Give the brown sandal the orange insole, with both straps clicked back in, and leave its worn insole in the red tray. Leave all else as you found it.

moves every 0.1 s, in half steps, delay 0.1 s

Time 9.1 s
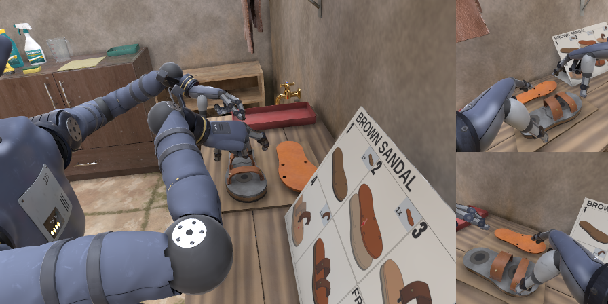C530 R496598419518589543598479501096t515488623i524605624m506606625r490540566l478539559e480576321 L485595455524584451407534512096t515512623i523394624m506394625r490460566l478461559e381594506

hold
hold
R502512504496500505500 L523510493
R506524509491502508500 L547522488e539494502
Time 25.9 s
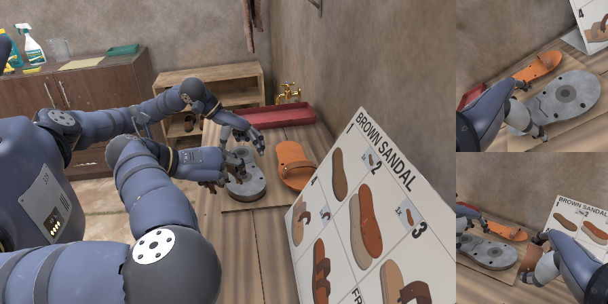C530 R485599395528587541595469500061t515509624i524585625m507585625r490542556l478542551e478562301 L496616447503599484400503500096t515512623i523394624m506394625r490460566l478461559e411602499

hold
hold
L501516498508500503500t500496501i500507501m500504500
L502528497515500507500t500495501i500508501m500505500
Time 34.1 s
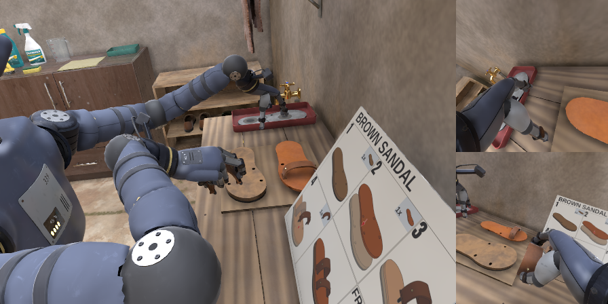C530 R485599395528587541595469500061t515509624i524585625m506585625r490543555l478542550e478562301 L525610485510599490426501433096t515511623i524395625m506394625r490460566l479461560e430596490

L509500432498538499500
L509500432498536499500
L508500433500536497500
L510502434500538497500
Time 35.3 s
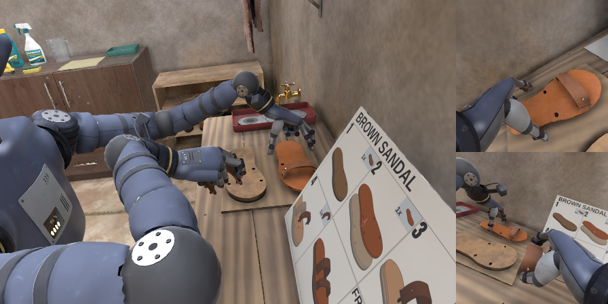C530 R485599395528587541595469500061t515509624i524585625m506585625r490543555l478542550e478562301 L532617448502599485400502498096t515511623i524395625m506394625r490460566l479461560e438603482

hold
hold
L501516498507500500500t500491501i500505501m500505500
Rt502538492i499481498m499482497 L501528496513500503500i500506501m500506500
L501528496510500503500t499492500i500506500m500506500
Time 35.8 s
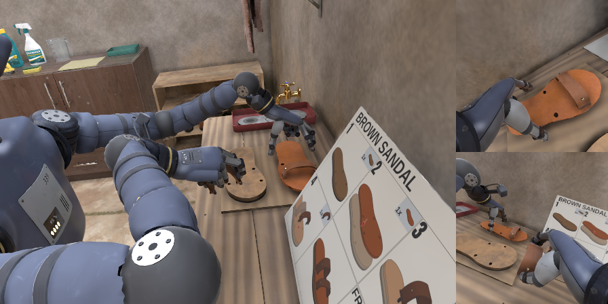C530 R485599395528587541595469500061t515509624i524585625m506585625r490543555l478542550e478562301 L532618448502599486400502498096t516509624i524397625m506396625r490460566l479461560e438603481

L501518498t499494500i500504500m500506500
L500508500502500501500t500493500i500504500m500506500
Lt500493500i500505500m500506500
Lt500494500m500506500
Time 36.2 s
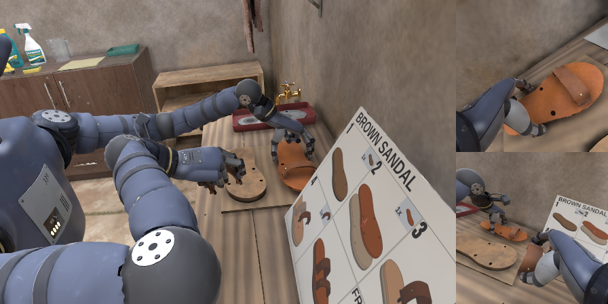C530 R485599395528587541595469500061t515509624i524585625m506585625r490543555l478542550e478562301 L532622447501600491400501498079t515498624i524404626m506404625r490460566l479461560e438604481

Lt500499500i500504500m500501500
Lt501487500i500504500m500505500r500500499l500499499
Lt501474499i499510501m500511500r500500497l501500497
Lt502464496i499515501m500516499l501500497
Li499516501m500517499r500500497l501500497
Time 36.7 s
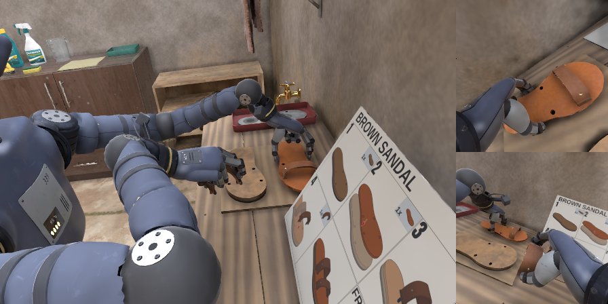C530 R485599395528587541595469500061t515509624i524585625m506585625r490543555l478542550e478562301 L532622447501600491400501498073t515494624i524407625m506407625r490460565l479461559e439604481

Lt502467495i499518500m500519498r500500497l501500497
Lr500500497
Lr500500497l500500498
hold
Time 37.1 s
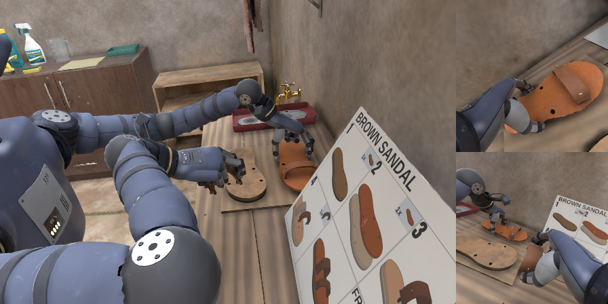C530 R485599395528587541595469500061t515509624i524585625m506585625r490543555l478542550e478562301 L532622447501600491400501498071t515493625i523407626m506407625r490460561l480461555e439604481

L500498500m499518498r500499497l500499498
L500486500
L497468500498500499500
L486452499r499499499l500499499
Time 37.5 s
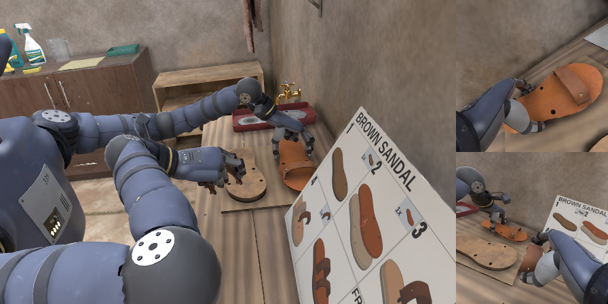C530 R485599395528587541595469500061t515509624i524585625m506585625r490543555l478542550e478562301 L532620447501600491400500498071t515494625i523408626m506407625r491459558l479460552e439603480

L468446499497500500500
L443460499496500499500e470488533
L423480499496500499500t501466494r500499499l500499499
L412496501494500501500
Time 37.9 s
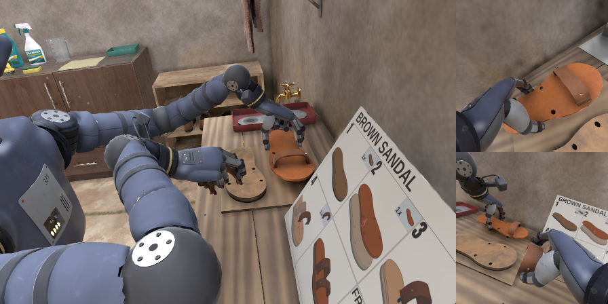C530 R485599395528587541595469500061t515509624i524585625m506585625r490543555l478542550e478562301 L523611447502599489400502498071t515494625i523408626m506407625r490458557l479459552e436600484

L411502498
L420506497
L431510498497502500500
L447516500
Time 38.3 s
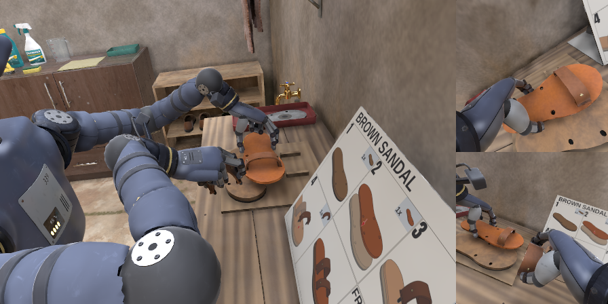C530 R485599395528587541595469500061t515509624i524585625m506585625r490543555l478542550e478562301 L506612447502599487400502498071t515494624i523408626m506407625r490458556l478458551e423602493

L463520499
L481514498
Rt504538492i499480498 L494504498
hold
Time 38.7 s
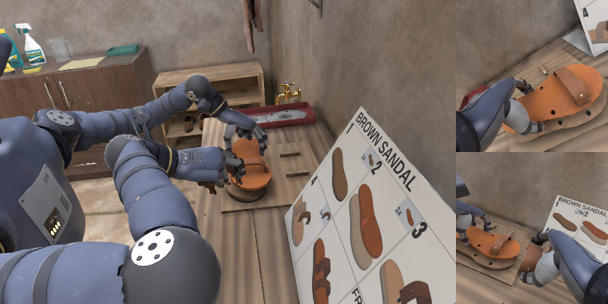C530 R485599395528587541595469500061t515509624i524585625m506585625r490543555l478542550e478562301 L499615447502599486400502499071t515494624i523408626m506407625r490458556l478458551e415602497

hold
L489504502499498504500
L476510502498496506500
L479512501
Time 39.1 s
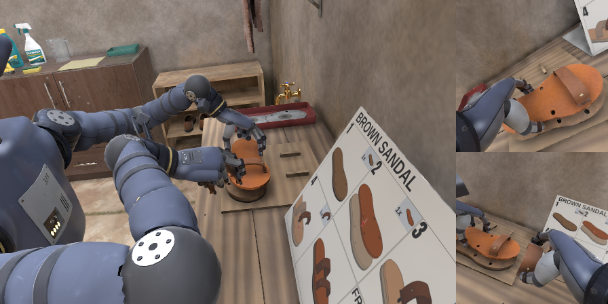C530 R485599395528587541595469500061t515509624i524585625m506585625r490543555l478542550e478562301 L498616447500599486400500498071t515494624i523408626m506407625r490458556l478458551e415602497

L487510500
L496510499
L498510499
L500510500
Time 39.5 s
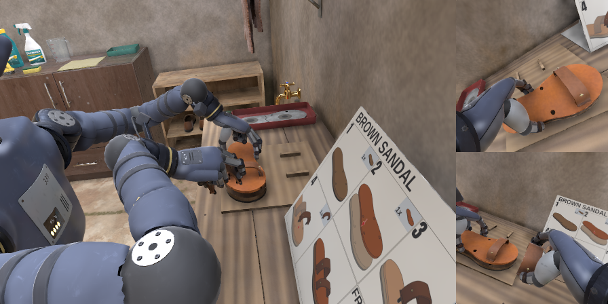C530 R485599395528587541595469500061t515509624i524585625m506585625r490543555l478542550e478562301 L495618447499599485400499497071t515494624i523408626m506407625r490458556l478458551e412602498

L499510502
L500510500
L500508500
L500508500
